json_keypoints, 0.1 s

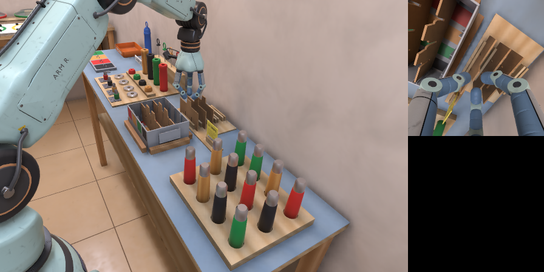R 579 99 97, 0 0 -100, 92 -38 0, 19, tips 0 -17 147, 15 8 147, -15 9 147. Base. Camera -93 -438 518, 68 47 -57, 60 -80 5
{"arm": {"points": [579.7, 99.4, 216.8, 561.4, 106.2, 96.9, 597.3, 91.3, 96.8], "thumb": [0.0, -17.5, 146.7], "index": [14.9, 8.4, 146.9], "middle": [-15.4, 9.0, 146.7]}, "base": [0.0, 0.0, 0.000]}

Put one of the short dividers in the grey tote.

{"arm": {"points": [579.5, 99.4, 207.8, 561.3, 106.3, 87.8, 597.4, 91.3, 87.9], "thumb": [0.0, -17.6, 146.7], "index": [15.1, 8.3, 146.9], "middle": [-15.5, 9.0, 146.6]}, "base": [0.1, 0.0, 0.000]}
